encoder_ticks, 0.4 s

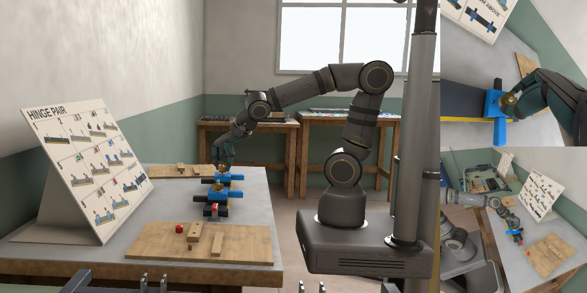R joints 19 -20 19 131 -21 37 44, 408 -28 68, 1 -1 -100, 87 -50 1, 12, tips 13 21 104, 13 54 106, 6 37 53. Torso joints 402. Base. Camera 336 1143 327, 7 -98 -17, -100 -7 2
2262,1824,2264,3536,1812,2468,2549,12,13,21,104,13,54,106,6,37,53,402,0,0,2048

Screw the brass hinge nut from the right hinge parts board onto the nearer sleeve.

2282,1829,2294,3536,1789,2479,2608,0,14,31,102,15,42,102,6,38,52,402,0,0,2048
